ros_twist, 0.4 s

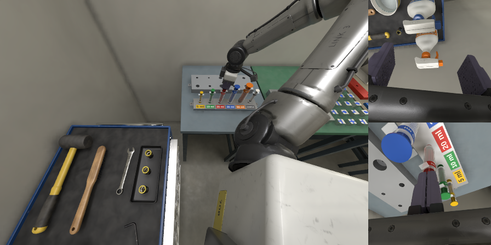R 133 -594 152, 0 0 -100, 3 100 0, 0. L 377 366 499, 0 0 -100, 0 100 0, 94. Base. Head -71 60. Camera 182 -64 606, 16 -48 -86, -95 -32 0

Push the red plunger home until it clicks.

right_twist: {linear: {x: 0.000, y: 0.006, z: -0.053}, angular: {x: 0.00, y: 0.00, z: 0.00}}
right_gripper: {position: 0.005}
left_twist: {linear: {x: 0.000, y: 0.000, z: 0.000}, angular: {x: 0.00, y: 0.00, z: 0.00}}
left_gripper: {position: 0.094}
cmd_vel: {linear: {x: 0.000, y: 0.000}, angular: {z: 0.000}}
head: {pan: 0.00, tilt: 0.00}
